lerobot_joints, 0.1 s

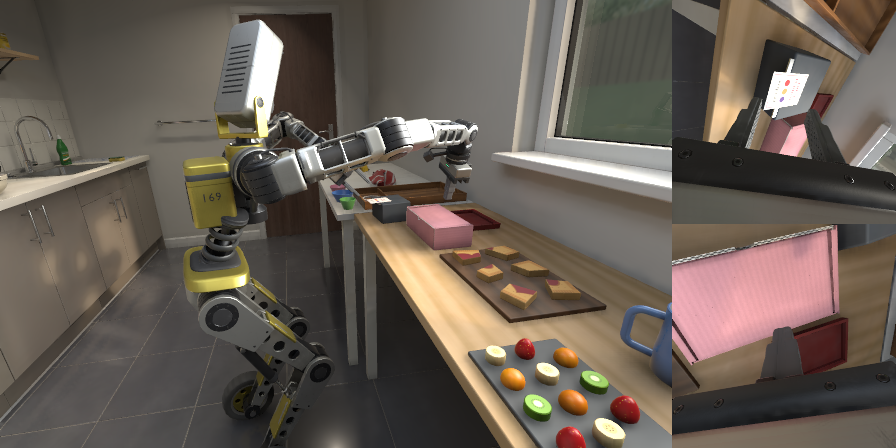R joints 106 17 -119 39 -46 78 30, 628 -159 130, 7 30 -95, 25 92 31, 0. L joints 116 41 -113 131 -125 67 4, 456 102 133, 68 -13 -72, 72 -7 69, 51. Torso joints 312. Base. Camera -97 -961 405, 36 87 -33, 92 -40 -5
{"right_j1.pos": 105.6, "right_j2.pos": 16.5, "right_j3.pos": -119.3, "right_j4.pos": 38.6, "right_j5.pos": -45.9, "right_j6.pos": 78.0, "right_j7.pos": 30.3, "right_grip.pos": 0, "left_j1.pos": 115.6, "left_j2.pos": 41.0, "left_j3.pos": -112.8, "left_j4.pos": 130.6, "left_j5.pos": -124.5, "left_j6.pos": 66.6, "left_j7.pos": 3.6, "left_grip.pos": 46, "t1.pos": 311.5, "forward.pos": 0.0, "left.pos": 0.0, "turn_left.pos": 0.0}

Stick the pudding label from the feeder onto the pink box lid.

{"right_j1.pos": 105.8, "right_j2.pos": 16.6, "right_j3.pos": -119.4, "right_j4.pos": 39.0, "right_j5.pos": -46.1, "right_j6.pos": 77.8, "right_j7.pos": 30.5, "right_grip.pos": 0, "left_j1.pos": 115.8, "left_j2.pos": 40.7, "left_j3.pos": -113.6, "left_j4.pos": 132.3, "left_j5.pos": -127.1, "left_j6.pos": 68.4, "left_j7.pos": 3.5, "left_grip.pos": 46, "t1.pos": 311.5, "forward.pos": 0.0, "left.pos": 0.0, "turn_left.pos": 0.0}
